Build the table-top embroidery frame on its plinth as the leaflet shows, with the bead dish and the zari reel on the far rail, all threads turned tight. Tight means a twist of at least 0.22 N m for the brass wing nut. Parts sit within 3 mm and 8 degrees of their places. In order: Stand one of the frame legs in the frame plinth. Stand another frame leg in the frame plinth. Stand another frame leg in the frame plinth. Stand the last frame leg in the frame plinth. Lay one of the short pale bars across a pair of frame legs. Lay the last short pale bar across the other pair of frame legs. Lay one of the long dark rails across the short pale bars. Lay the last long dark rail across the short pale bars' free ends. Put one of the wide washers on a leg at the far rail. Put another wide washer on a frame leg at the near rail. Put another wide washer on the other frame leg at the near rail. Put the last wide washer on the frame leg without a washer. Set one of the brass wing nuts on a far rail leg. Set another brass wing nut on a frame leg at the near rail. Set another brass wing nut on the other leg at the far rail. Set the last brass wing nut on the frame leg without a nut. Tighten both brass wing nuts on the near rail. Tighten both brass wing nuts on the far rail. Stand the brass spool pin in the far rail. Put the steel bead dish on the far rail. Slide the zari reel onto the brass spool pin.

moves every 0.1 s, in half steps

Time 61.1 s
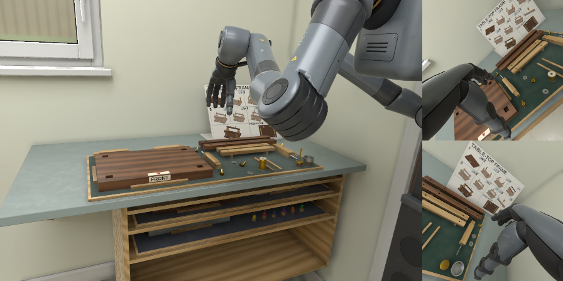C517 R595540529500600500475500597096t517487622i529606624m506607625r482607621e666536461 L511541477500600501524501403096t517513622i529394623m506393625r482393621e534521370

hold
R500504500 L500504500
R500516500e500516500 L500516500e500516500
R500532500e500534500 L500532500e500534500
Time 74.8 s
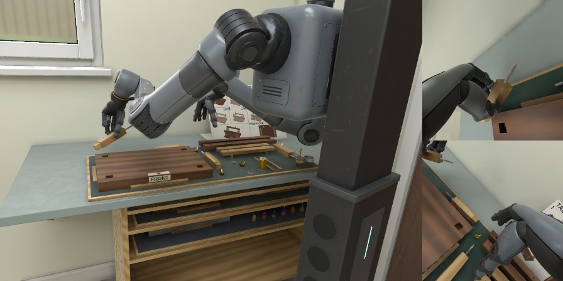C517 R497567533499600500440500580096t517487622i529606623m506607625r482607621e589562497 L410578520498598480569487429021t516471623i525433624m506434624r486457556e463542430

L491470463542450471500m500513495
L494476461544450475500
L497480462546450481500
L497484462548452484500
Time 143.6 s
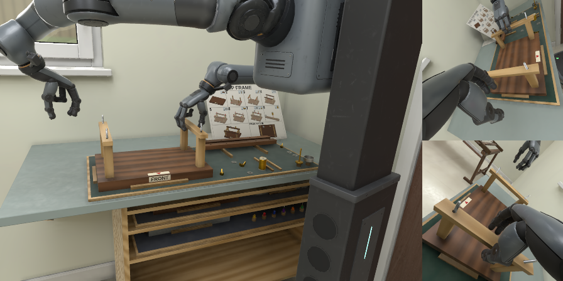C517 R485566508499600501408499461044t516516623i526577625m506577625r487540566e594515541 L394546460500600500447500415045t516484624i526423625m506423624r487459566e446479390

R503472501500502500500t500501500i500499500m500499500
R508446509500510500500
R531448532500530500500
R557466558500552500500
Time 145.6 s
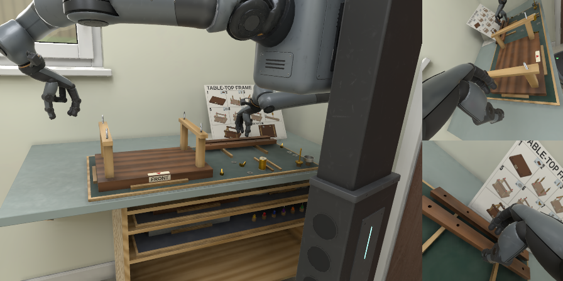C517 R539584563499600500462500592042t517517623i526576625m506576625r487540567e638523525 L394546460500600500447500415045t516484624i526423625m506423624r487459566e446479390

R500520500
R500542500498500501500
R500546500
R500536500
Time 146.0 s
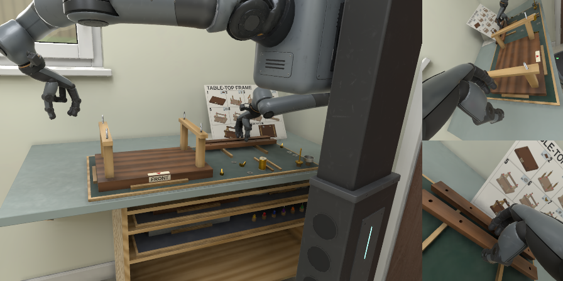C517 R539590563499600499462500592042t517517623i526576625m506576625r487540567e637526524 L394546460500600500447500415045t516484624i526423625m506423624r487459566e446479390

R501522497
R502510495
R502504495
R502504495
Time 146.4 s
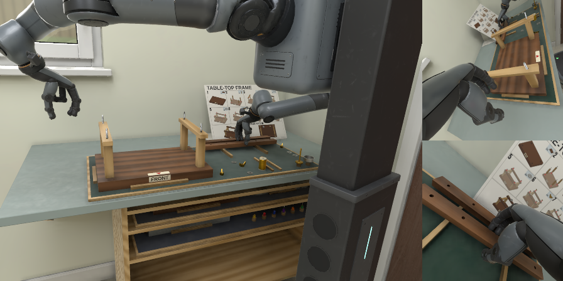C517 R539594563499600500462500592043t517517623i526576625m506576625r487540567e637527523 L394546460500600500447500415045t516484624i526423625m506423624r487459566e446479390

R504508494
R503510492
R503512492
R503508497
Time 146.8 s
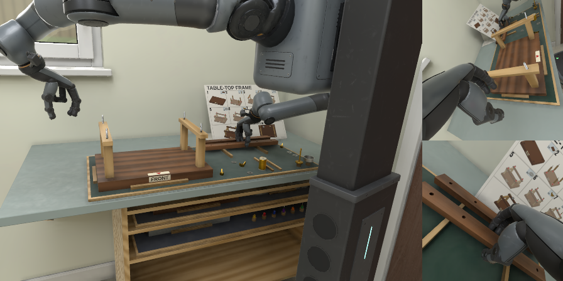C517 R540596562499600500462500592043t517517623i526576625m506576625r487540567e637527522 L394546460500600500447500415045t516484624i526423625m506423624r487459566e446479390

R502508499
R500508500
R500506500
hold
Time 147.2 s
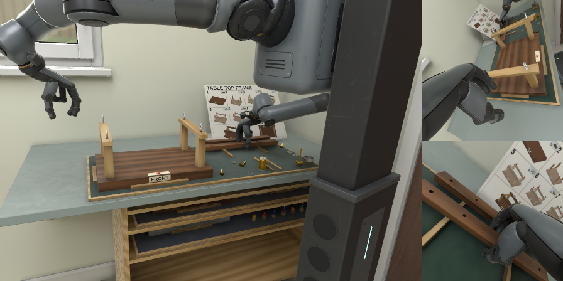C517 R540597562499600499462500592042t517517623i526576625m506576625r487540567e637528522 L394546460500600500447500415045t516484624i526423625m506423624r487459566e446479390

hold
hold
Rt500505500i499495500m500494500
Rt500511500i499489500m500488500
Rt500511500i499488500m500488500
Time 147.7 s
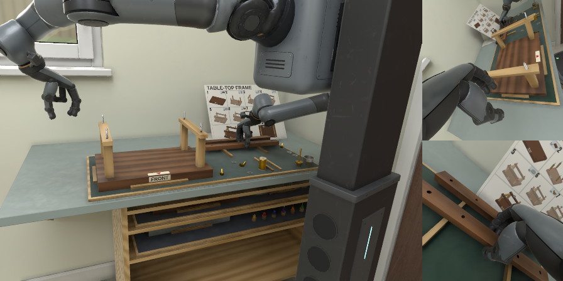C517 R540597561499600499462500592028t516524623i526569625m506568625r487540567e637528522 L394546460500600500447500415045t516484624i526423625m506423624r487459566e446479390

Rt500509500i499495500m500494499
Rt501503499i500498499
Rt502515496i499493498m500492497r500500498
Rt503525492i499487496m500487495r500500497
Rt503527491i499486496m500486494
Rt503529490i499484495m500484493r500500497
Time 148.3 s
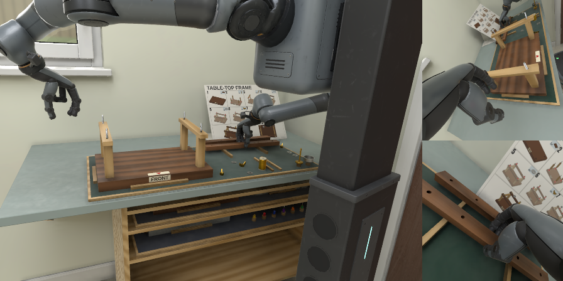C517 R540597561499600499462500592024t517526623i525567625m506566625r487540564e637528522 L394546461500600500447500415045t516484624i526423625m506423624r487459566e446479390

Rt503528491m500484494r500500497
Rt503527491i499485496m500485494r500500497
Rt503526491i499486496r500500497
Rt503525492i499487496m500487495
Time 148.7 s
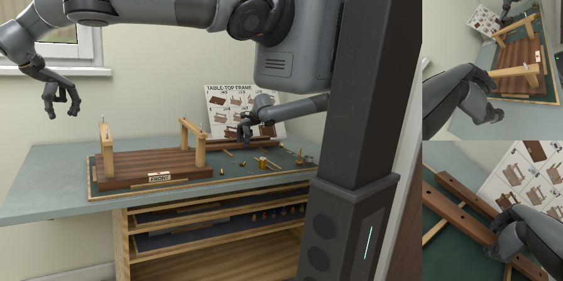C517 R540597561499600499462500592024t516526623i525566625m506566625r487540560e637528522 L394546460500600500447500415045t516484624i526423625m506423624r487459566e446479390

R499486498t502523493i499488496m500488495r500501497
R499462498t502522493e507484512
R497434499i499489497e509474520
R492406497t502521494r500501499e508472523
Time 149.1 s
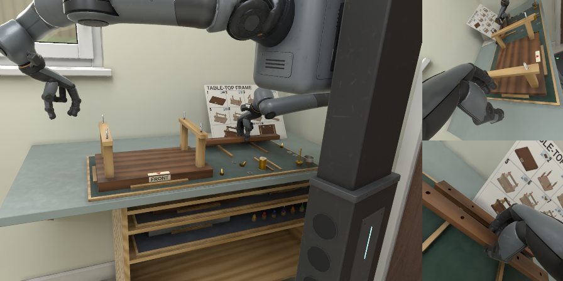C517 R540587561499600499462500593024t516525623i525566625m506566625r487541557e639525524 L394546461500600500447500415045t516484624i526423625m506423624r487459566e446479390

R479388491m500489496e496476526
R463384483e476484530
R445388478e451496534
R428394469e428506535
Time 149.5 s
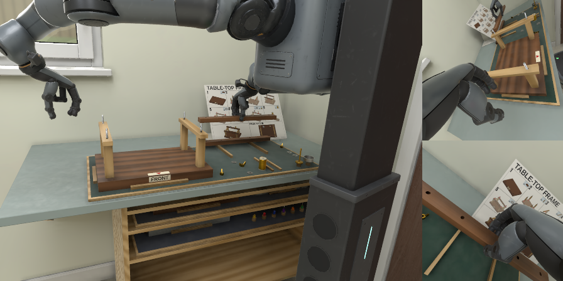C517 R531563557499600500462500592024t516525623i525566625m506566625r487542557e634522530 L394546461500600500447500415045t516484624i526423625m506423624r487459566e446479390

R417406463e408510534
R409418458e391508531
R403428454500498500500
R397438452
